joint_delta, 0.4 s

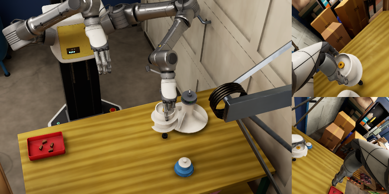R joints 118 39 -58 67 -101 103 -127, 614 12 527, 0 0 -100, 100 0 0, 104, tips 9 -10 133, 25 112 135, 7 113 135, -11 113 131. L joints 107 74 -105 112 76 -46 58, 695 259 244, 0 0 -100, -98 21 0, 60, tips 10 0 135, 17 -103 137, 7 -48 68, -11 -47 60. Torso joints 631. Base. Camera 1824 -237 1544, -67 24 -70, 33 95 1

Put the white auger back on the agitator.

R501500500498500500498500 L572610511529616437380485t500484501i500512502m500500500r500501500 T499 B500500500
